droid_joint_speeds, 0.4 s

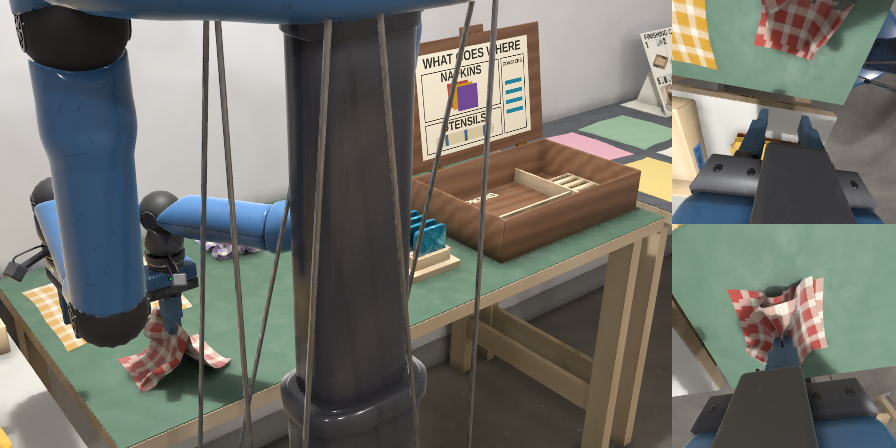R joints -32 8 80 0 -88 32, 426 -3 886, 0 0 -100, -1 -100 0, 2. L joints -8 -1 103 0 -102 -82, 427 164 952, 0 0 -100, -100 0 0, 44. Torso joints 845. Base. Camera -783 507 1678, 73 -53 -42, -59 -81 -1

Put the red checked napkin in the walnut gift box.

[0.02, -0.01, 0.28, 0.00, -0.27, -0.02, 0.97, 0.00, 0.00, 0.00, 0.00, 0.00, 0.00, 0.53, 0.000, 0.000, 0.000, 0.000]
